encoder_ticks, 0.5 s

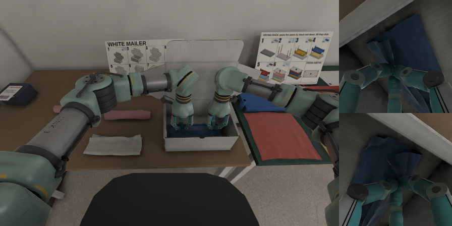R joints 74 37 -85 92 119 -110 -91, 492 -201 68, -15 0 -99, -99 -2 15, 4, tips 0 -5 145, 10 7 147, -11 7 147. L joints 79 2 -94 72 -124 104 39, 488 -53 69, -14 0 -99, 99 3 -14, 4, tips 0 5 145, 10 -8 147, -10 -8 147. Torso joints 393. Base. Head 0 50. Camera 104 -1 623, 64 0 -77, 0 -100 0
2885,2464,1084,3092,3402,796,1014,4,0,-5,145,10,7,147,-11,7,147,2946,2068,983,2863,635,3226,2494,4,0,5,145,10,-8,147,-10,-8,147,393,0,0,2048,2049,2616

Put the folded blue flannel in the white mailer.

2855,2466,1108,3101,3300,841,996,0,0,-1,143,10,6,146,-11,6,147,2927,2069,990,2871,563,3197,2520,0,0,1,143,10,-6,146,-10,-6,146,394,0,0,2048,2048,2616
